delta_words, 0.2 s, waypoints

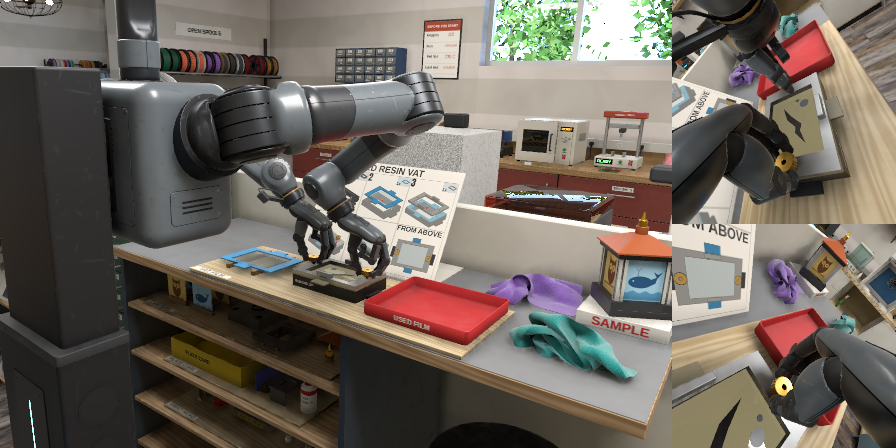R 79 404 1204, -1 100 -2, 98 0 -22, 18, tips 17 30 123, 25 66 124, 6 64 124, -14 42 56. L -46 405 1301, 0 100 -1, -96 0 28, 18, tips 17 -30 122, 25 -66 125, 6 -63 124, -13 -42 57. Base. Camera 473, 1 24 97, 100 -2 0

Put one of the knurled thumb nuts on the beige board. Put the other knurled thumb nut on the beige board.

R up 4 near 1 tipaway 0 close 15t499511497i500494499m500496498r500500500 L left 1 up 4 tipaway 0 close 15t500491498i499506498m500503498r500500500 B500500500
